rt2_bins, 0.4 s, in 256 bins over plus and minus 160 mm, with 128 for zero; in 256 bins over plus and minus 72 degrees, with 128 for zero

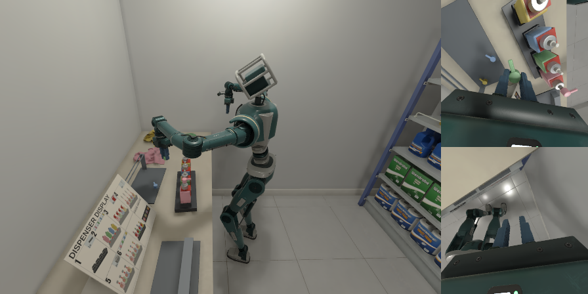R 333 -333 281, 0 0 -100, 18 -98 0, 22. L 440 388 227, -14 7 -99, -97 20 15, 22. Base. Camera -207 1205 883, 31 -81 -50, -93 -38 4

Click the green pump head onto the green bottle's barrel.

0 128 128 128 128 128 128 205 93 116 128 115 131 70 223 128 128 128
